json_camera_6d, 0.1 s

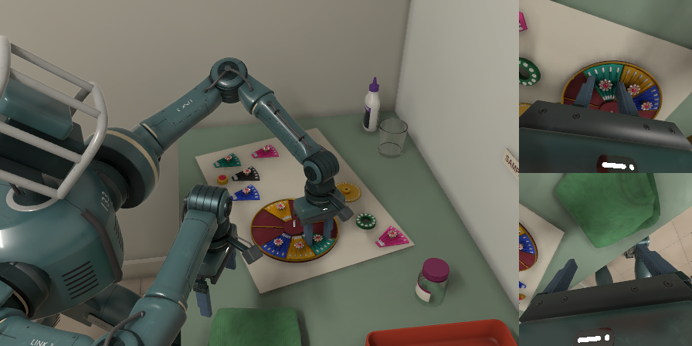R -78 215 1041, 3 79 62, -33 59 -73, 110. L 140 151 1305, 3 78 62, -92 27 -29, 39. Base. Camera 963, -3 -78 -62
{"right": {"position": [-0.078, 0.215, 1.041], "rotation": [0.943, 0.183, -0.278, -0.331, 0.592, -0.735], "gripper": 0.110}, "left": {"position": [0.140, 0.151, 1.305], "rotation": [0.389, 0.562, -0.730, -0.921, 0.265, -0.287], "gripper": 0.039}, "base": [0.000, 0.000, 0.000]}

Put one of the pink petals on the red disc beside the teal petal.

{"right": {"position": [-0.078, 0.215, 1.041], "rotation": [0.943, 0.183, -0.278, -0.331, 0.592, -0.735], "gripper": 0.110}, "left": {"position": [0.139, 0.149, 1.303], "rotation": [0.389, 0.561, -0.730, -0.921, 0.266, -0.286], "gripper": 0.039}, "base": [0.000, 0.000, 0.000]}
